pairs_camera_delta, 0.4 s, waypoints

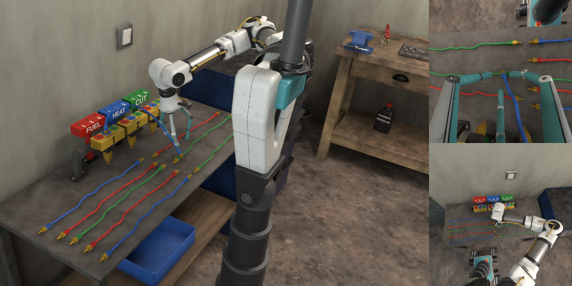R -135 -9 1598, 14 81 57, -86 39 -34, 47, tips 0 -30 199, 26 15 199, -26 15 199. Base. Camera 929, 8 -84 -53

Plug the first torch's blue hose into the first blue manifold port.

position x=-2 y=+36 z=+18 rotation rx=-0.6 ry=-0.2 rz=-0.6 grip=-1 thumb thumb_x=+0 thumb_y=+1 thumb_z=+0 index index_x=+0 index_y=+0 index_z=+0 middle middle_x=+0 middle_y=+1 middle_z=+0 | base forward=+0 left=+0 turn_left=+0.0
